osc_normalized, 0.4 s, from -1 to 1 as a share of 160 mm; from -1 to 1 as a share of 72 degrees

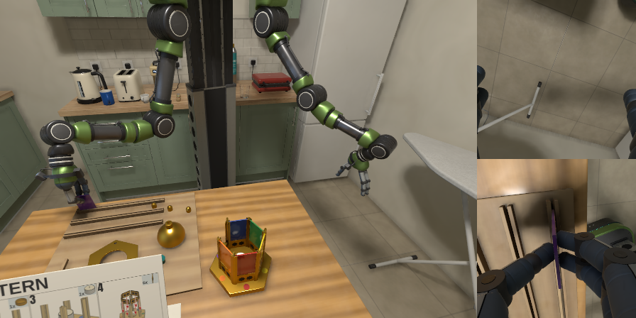R 293 -647 939, -14 4 -99, -96 25 15, 0, tips 0 -8 144, 12 7 146, -12 7 146. L 567 399 839, 0 0 -100, -100 0 0, 126, tips 0 75 145, 12 -74 147, -12 -74 147. Base. Camera 1056 -428 1484, -75 38 -54, 45 89 1

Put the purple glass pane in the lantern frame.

[0.201, 0.188, 0.280, -0.003, -0.004, 0.070, 1.00, 0.000, 0.000, 0.000, 0.000, 0.000, 0.000, 0.000, 0.000, 0.000, 0.000, 0.000, 0.000, 0.000, 0.000, 0.000, -1.00, 0.000, 0.000, 0.000, 0.000, 0.000, 0.000, 0.000, 0.000, 0.000, 0.000, 0.000, 0.000]
